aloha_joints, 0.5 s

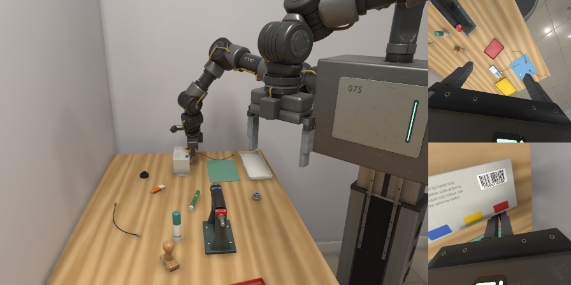R joints 43 107 -100 93 -45 -11 -60, 50 -793 53, -27 -31 -91, -59 -69 41, 7. L joints 138 -12 -115 87 -55 49 -166, 451 -74 386, 0 0 -100, 0 100 0, 110. Torso joints 762. Base. Camera 964 261 635, -66 -66 -36, -71 71 0
[2.414, -0.210, -2.007, 1.514, -0.956, 0.854, -2.900, 1.00, 0.743, 1.870, -1.753, 1.619, -0.790, -0.184, -1.040, 0.07, 0.762, 0.000, 0.000, 0.000]

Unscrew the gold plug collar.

[2.414, -0.213, -2.009, 1.508, -0.956, 0.857, -2.902, 1.00, 0.781, 1.914, -1.839, 1.510, -0.631, 0.119, -1.165, 0.17, 0.762, 0.000, 0.000, 0.000]
